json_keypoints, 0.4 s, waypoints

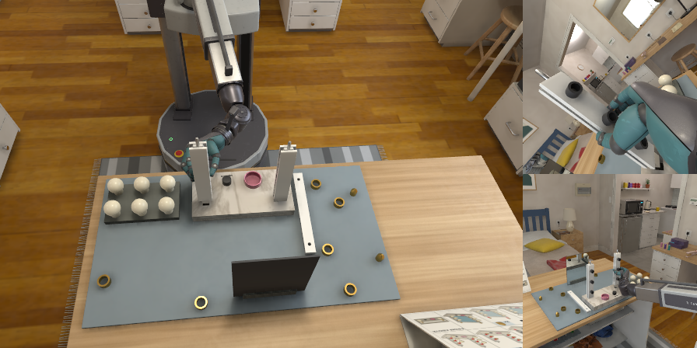R 802 42 190, 100 6 0, 6 -100 4, 33, tips 15 19 122, 21 67 123, 4 66 123, -12 67 120, -28 66 108. Base. Camera 1336 146 973, -56 6 -83, 4 100 5
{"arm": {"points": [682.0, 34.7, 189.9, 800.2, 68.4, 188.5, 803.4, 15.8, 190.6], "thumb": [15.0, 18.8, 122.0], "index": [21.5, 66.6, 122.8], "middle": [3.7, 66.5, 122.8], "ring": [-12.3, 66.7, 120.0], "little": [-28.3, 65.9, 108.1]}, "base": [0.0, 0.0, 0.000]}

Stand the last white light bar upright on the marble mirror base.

{"arm": {"points": [682.2, 33.9, 187.8, 800.8, 60.3, 186.7, 803.2, 22.2, 188.2], "thumb": [18.0, 49.8, 111.0], "index": [20.9, 51.6, 118.9], "middle": [3.7, 60.5, 120.8], "ring": [-11.7, 59.9, 118.1], "little": [-26.3, 63.9, 108.1]}, "base": [0.1, 0.0, 0.000]}
